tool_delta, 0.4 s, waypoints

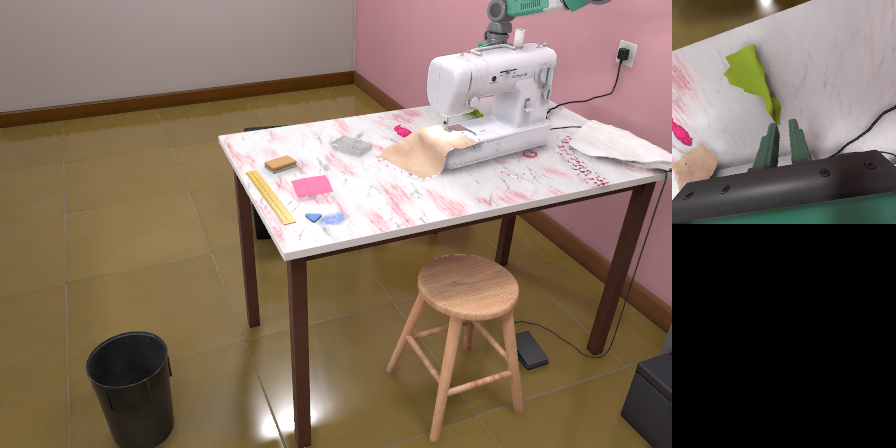R 518 658 1987, -7 99 -12, 93 11 34, 15. Base. Camera 1530, 0 52 85, 100 0 0

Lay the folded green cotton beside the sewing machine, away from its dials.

R498487528494492502510 B500500500
